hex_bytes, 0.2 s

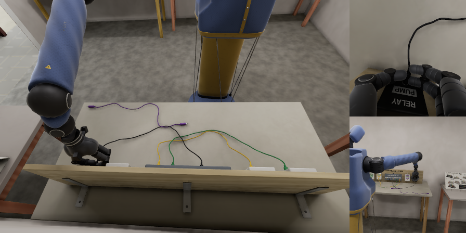R -368 649 214, 0 99 -13, 99 2 12, 3, tips 0 -13 159, 15 12 159, -15 11 161. Camera 1570, -5 83 56, 100 6 0

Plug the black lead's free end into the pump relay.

8047FF7FF8008007FFF1E8006F88868008CE85A800901860
